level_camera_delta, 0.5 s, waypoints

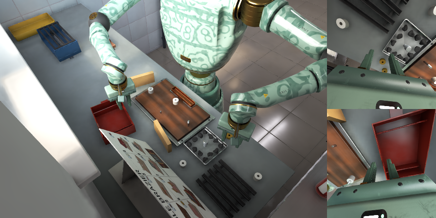R -206 745 624, -1 100 1, -89 -1 -45, 30. L 209 746 432, 0 100 0, -85 0 53, 43. Base. Camera 828, -4 78 62, 100 5 0

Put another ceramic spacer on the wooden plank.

R500500500 L589531392500509499500 B500500500
